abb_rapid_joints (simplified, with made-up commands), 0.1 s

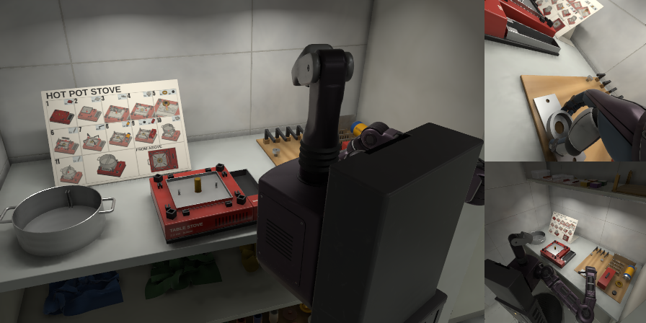R joints 111 120 -107 130 82 -61 1, 304 -393 25, 0 0 -100, 98 18 0, 45, tips 13 11 104, 20 67 106, 6 68 105, -8 33 51, -17 33 46. Torso joints 537. Base. Camera -339 466 643, 69 -55 -47, -62 -79 1
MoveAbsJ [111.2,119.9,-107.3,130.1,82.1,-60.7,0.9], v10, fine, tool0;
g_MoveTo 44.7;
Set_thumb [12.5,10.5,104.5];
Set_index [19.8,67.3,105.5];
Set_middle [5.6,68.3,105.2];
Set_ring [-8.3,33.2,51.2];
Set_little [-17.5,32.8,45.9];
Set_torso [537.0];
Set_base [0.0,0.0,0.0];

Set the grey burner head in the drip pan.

g_MoveTo 29.7;
Set_thumb [13.8,29.7,101.5];
Set_index [18.8,58.0,104.5];
Set_middle [5.4,57.7,103.2];
Set_ring [-8.2,34.1,48.3];
Set_little [-17.6,33.8,43.6];
Set_base [0.1,-0.2,0.0];
